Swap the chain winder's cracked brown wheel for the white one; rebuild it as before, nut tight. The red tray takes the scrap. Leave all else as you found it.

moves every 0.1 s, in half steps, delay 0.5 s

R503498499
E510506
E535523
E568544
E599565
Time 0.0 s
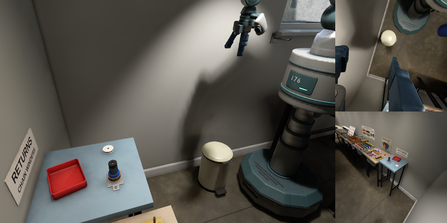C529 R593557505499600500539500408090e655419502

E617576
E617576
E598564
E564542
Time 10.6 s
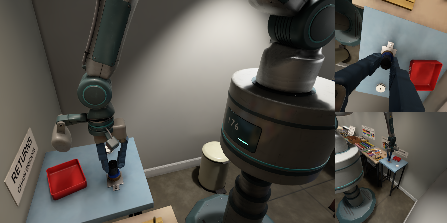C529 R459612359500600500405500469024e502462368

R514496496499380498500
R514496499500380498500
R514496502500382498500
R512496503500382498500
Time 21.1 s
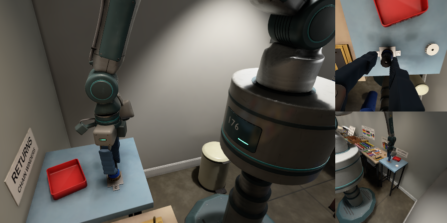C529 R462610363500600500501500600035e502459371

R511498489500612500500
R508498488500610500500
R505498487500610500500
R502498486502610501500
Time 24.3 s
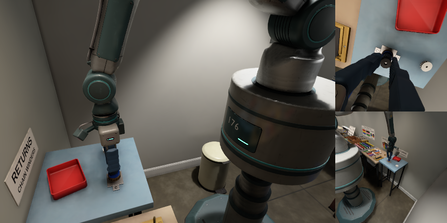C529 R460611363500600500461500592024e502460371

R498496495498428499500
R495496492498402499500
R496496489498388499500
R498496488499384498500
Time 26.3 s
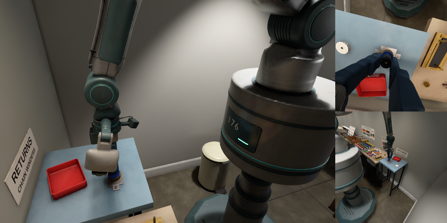C529 R463611357499600500535500406024e503459367

R505496511502390499500
R503496510502390500500
R499496510502388500500
R497496510500388500500
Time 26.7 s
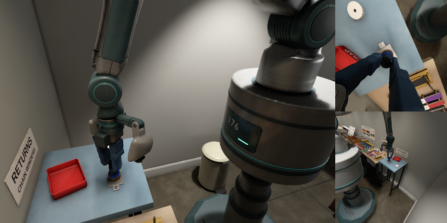C529 R465611359499600499596500471024e503458368

R496496507500388500500
R495496506500388500500
R495496504500398500500
R496496502500414500500
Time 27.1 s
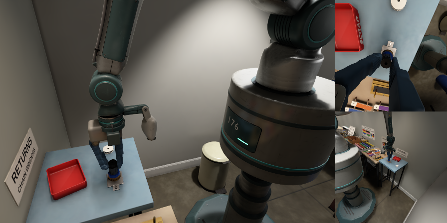C529 R464611361500600499592500540024e503458369

R498496501500442500500
R502496500500472500500
hold
hold
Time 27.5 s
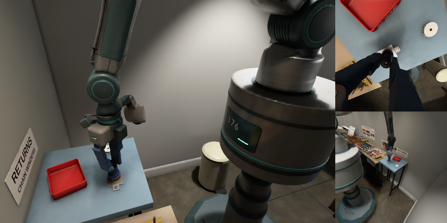C529 R463611363500600499535500594024e503459371

R504496500500500500511
hold
hold
hold
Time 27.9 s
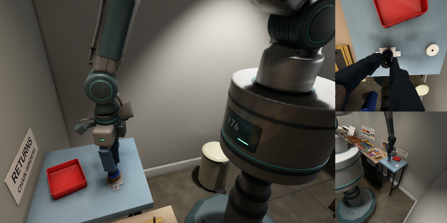C529 R462610363500600500500500600024e502459371

R502498498500506500500
R504498500500528500500
R508498502500556500500
R512498499502584502500
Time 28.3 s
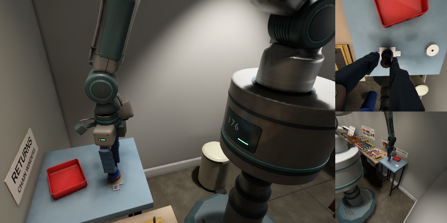C529 R462610363500600500500500600035e502459371

R513496495502602502500
R514496492500610500500
R512498490500612500500
R510498487500610500500
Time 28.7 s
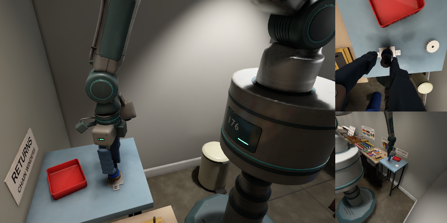C529 R462610363500600500513500599035e502459371

R507498486502610501500
R504498486500610500500
R501498486500610500500
R498498488500612500500
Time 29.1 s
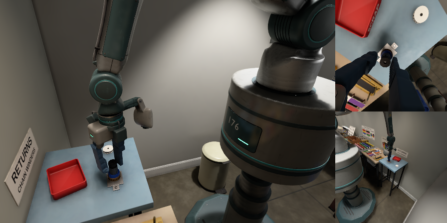C529 R465610362500600500576500565035e503458370

R498498488500612502500
R493498490501612502500
R490498490500612500500
R488498492500612500500
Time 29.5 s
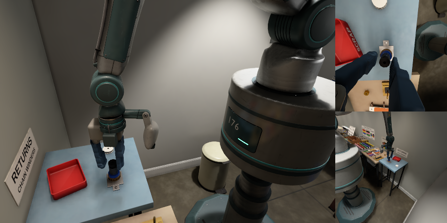C529 R465610359500600500598500480035e504458368

R489496495502612501500
R487496500501614503500
R488496502500616502500
R488498505500616502500
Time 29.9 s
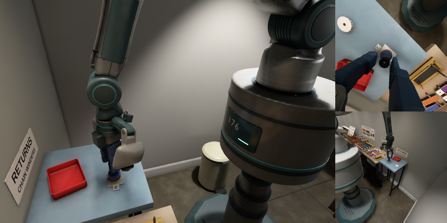C529 R464610357500600500553500415035e504459366

R489498507501616502500
R491498509501616502500
R492496512500616500500
R496498515500616500500
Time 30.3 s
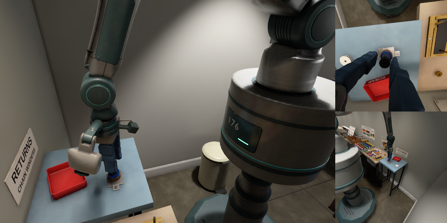C529 R461610356500600500473500404035e503460367

R499498515502616501500
R502498515502616500500
R503496514502616502500
R508498513500616502500
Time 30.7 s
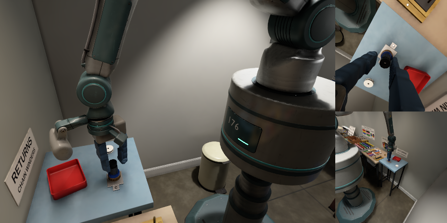C529 R459610358500600500410500456035e502461368

R511498511501612502500
R512498507502596499500
R510496501501574499477
R507496500500542500500
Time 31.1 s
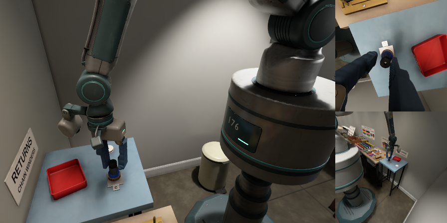C529 R458610361500600500408500538035e502460370

hold
R503498499500502500500
hold
hold
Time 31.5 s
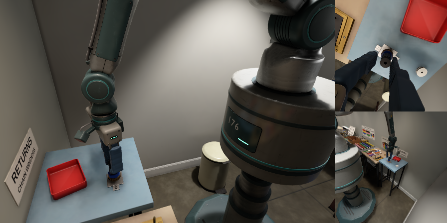C529 R460610363500600500454500589035e502460371

R503498499500494500500
R499498497500472500500
R498498495498444499500
R495498493498414499500
